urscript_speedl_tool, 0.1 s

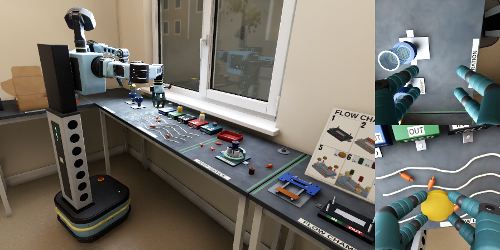R -173 385 1392, 1 100 -1, 54 -1 -84, 28, tips 19 -22 130, 19 22 130, -19 22 131, -19 -22 131. L -459 314 1706, 2 100 1, -79 2 -61, 53, tips 19 35 131, 19 -35 131, -19 -35 131, -19 34 131. Base. Camera 505, 1 35 94, 100 -3 0

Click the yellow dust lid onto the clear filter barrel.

speedl(in_tool([0.014, -0.234, -0.051, 0.00, 0.00, 0.00]), a=5) # right
rq_move(227) # right
set_thumb([0.000, 0.000, 0.000]) # right
set_index([0.000, 0.000, 0.000]) # right
set_middle([0.000, 0.000, 0.000]) # right
set_ring([0.000, 0.000, 0.000]) # right
speedl(in_tool([-0.031, 0.158, -0.003, 0.00, 0.00, 0.00]), a=5) # left
rq_move(133) # left
set_thumb([0.000, 0.000, 0.000]) # left
set_index([0.000, 0.000, 0.000]) # left
set_middle([0.000, 0.000, 0.000]) # left
set_ring([0.000, 0.000, 0.000]) # left
set_base([0.000, 0.000, 0.00])
